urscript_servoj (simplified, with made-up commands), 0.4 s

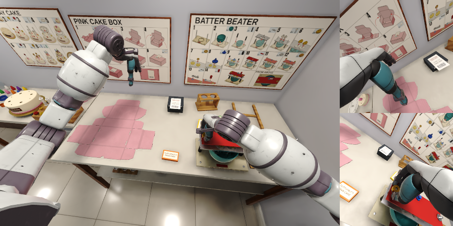R joints 36 45 -47 135 24 -91 58, 498 -125 192, 0 1 -100, 100 6 0, 21, tips 20 36 153, 33 78 154, 9 77 154. L joints 53 39 -26 103 39 -92 28, 742 286 348, 0 0 -100, -100 0 0, 119, tips 21 13 152, 30 -130 154, 6 -130 154. Torso joints 568. Base. Camera 106 10 748, 68 8 -73, 12 -99 0
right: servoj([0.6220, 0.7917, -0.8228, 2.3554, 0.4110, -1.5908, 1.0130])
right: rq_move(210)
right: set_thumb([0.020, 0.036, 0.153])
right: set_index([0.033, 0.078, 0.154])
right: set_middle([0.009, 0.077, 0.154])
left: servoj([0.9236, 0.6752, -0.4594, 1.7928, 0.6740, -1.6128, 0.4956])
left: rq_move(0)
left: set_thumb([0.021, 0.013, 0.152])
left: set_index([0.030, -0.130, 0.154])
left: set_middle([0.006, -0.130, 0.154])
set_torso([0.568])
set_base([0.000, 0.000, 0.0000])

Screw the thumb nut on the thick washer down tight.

right: servoj([0.6357, 0.8287, -0.8317, 2.3493, 0.4712, -1.4970, 0.8970])
right: rq_move(204)
right: set_thumb([0.021, 0.035, 0.153])
right: set_index([0.034, 0.080, 0.154])
right: set_middle([0.009, 0.079, 0.154])
left: servoj([0.9231, 0.6748, -0.4599, 1.7909, 0.6739, -1.6116, 0.4950])
set_base([0.000, 0.000, 0.0001])
